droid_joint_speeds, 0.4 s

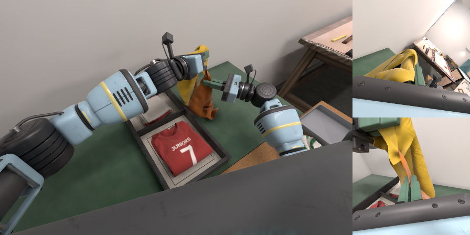R joints 33 26 1 84 106 -57 -74, 580 -262 986, 60 80 -1, 80 -60 0, 3. L joints 84 -3 -77 70 20 -18 71, 592 -242 1097, 55 -82 -13, -72 -55 42, 3. Torso joints 483. Base. Head -15 52. Camera 130 -19 1398, 59 -16 -79, -26 -97 0

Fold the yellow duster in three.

[-0.01, -0.02, 0.01, -0.07, 0.02, -0.03, -0.08, 0.99, 0.00, 0.00, 0.00, 0.00, 0.00, 0.00, 0.00, 0.98, 0.000, 0.000, 0.000, 0.000, 0.00, 0.00]
